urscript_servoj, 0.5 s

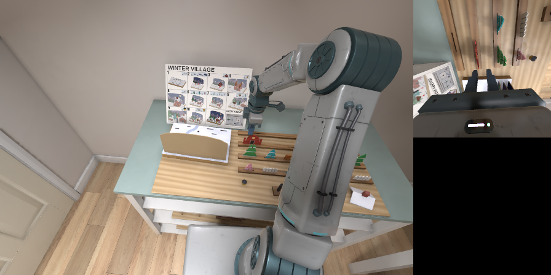R joints 17 33 21 105 -16 45 -74, 560 -7 936, 0 1 -100, -100 6 0, 19. Torso joints 535. Base. Camera 1 153 1542, 64 3 -77, 5 -100 0
servoj([0.2952, 0.5835, 0.3669, 1.8286, -0.2766, 0.7842, -1.2977])
rq_move(210)
set_torso([0.535])
set_base([0.000, 0.000, 0.0000])

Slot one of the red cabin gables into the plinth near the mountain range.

servoj([0.3241, 0.6547, 0.3438, 1.7846, -0.3029, 0.7572, -1.3398])
